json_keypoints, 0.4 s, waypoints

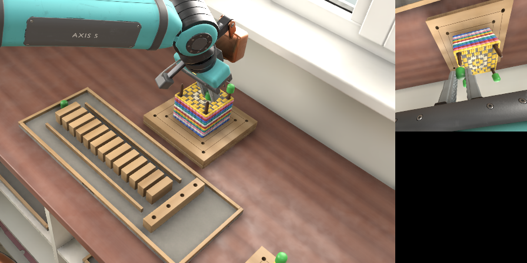R 664 -321 958, 42 -6 -91, 16 99 0, 17. Camera -34 -667 1593, 64 33 -70, 55 -83 11
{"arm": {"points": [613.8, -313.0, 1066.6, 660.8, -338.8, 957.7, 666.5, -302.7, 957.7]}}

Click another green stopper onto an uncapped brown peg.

{"arm": {"points": [613.2, -311.4, 1061.5, 661.5, -329.2, 952.6, 664.6, -309.4, 952.6]}}
